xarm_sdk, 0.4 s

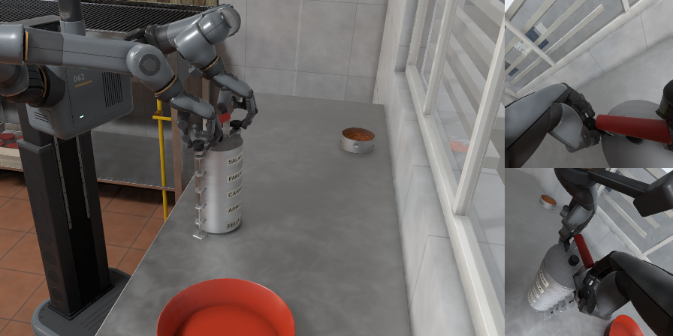R 573 -112 268, 0 0 -100, 75 66 0, 24, tips 16 27 124, 25 68 124, 6 67 124, -13 40 66. L 580 36 269, 0 0 -100, -79 -61 0, 24, tips 17 -26 124, 25 -67 124, 6 -66 125, -13 -40 67. Base. Camera 1217 -935 764, -45 75 -47, 85 53 3
right.set_servo_cartesian([572.7, -111.8, 268.2, -180.0, -0.2, 131.5])
right.set_gripper_position(214)
right.move_thumb(16.5, 26.5, 123.6)
right.move_index(25.4, 67.6, 124.2)
right.move_middle(5.6, 66.6, 124.0)
right.move_ring(-13.1, 40.4, 66.4)
left.set_servo_cartesian([579.8, 35.9, 268.7, 179.9, 0.1, -52.6])
left.set_gripper_position(211)
left.move_thumb(17.0, -26.2, 123.5)
left.move_index(25.4, -67.2, 124.2)
left.move_middle(5.6, -66.0, 125.0)
left.move_ring(-13.1, -40.3, 66.6)
base.move(0.0, 0.0, 0.0)

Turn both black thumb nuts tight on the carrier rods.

right.set_servo_cartesian([573.0, -111.9, 268.0, -180.0, -0.2, 131.0])
right.set_gripper_position(36)
right.move_thumb(20.5, 58.4, 111.5)
right.move_index(24.3, 53.3, 120.2)
right.move_middle(5.6, 53.1, 119.1)
right.move_ring(-13.1, 40.4, 63.4)
left.set_servo_cartesian([579.3, 35.9, 268.4, 179.9, 0.1, -59.2])
left.set_gripper_position(31)
left.move_thumb(21.1, -61.7, 108.4)
left.move_index(24.2, -51.2, 119.2)
left.move_middle(5.6, -48.2, 116.6)
left.move_ring(-13.1, -40.3, 63.6)
